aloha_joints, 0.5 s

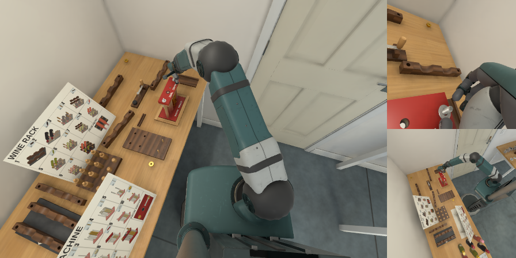R joints -27 59 77 7 0, 676 329 187, 0 0 -100, 89 45 0, 19, tips 17 23 106, 17 70 107, 6 44 74. Torso joints 798. Base. Head 4 64. Camera 3 177 929, 44 3 -90, 6 -100 0
[-0.468, 1.032, 1.338, 0.125, 0.003, 0.20, 0.017, 0.023, 0.106, 0.017, 0.070, 0.107, 0.006, 0.044, 0.074, 0.798, 0.000, 0.000, 0.000, 0.065, 1.110]

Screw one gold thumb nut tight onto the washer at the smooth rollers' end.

[-0.468, 0.963, 1.356, 0.176, 0.003, 0.20, 0.017, 0.023, 0.107, 0.017, 0.070, 0.107, 0.006, 0.044, 0.074, 0.798, 0.000, 0.000, 0.000, 0.064, 1.110]
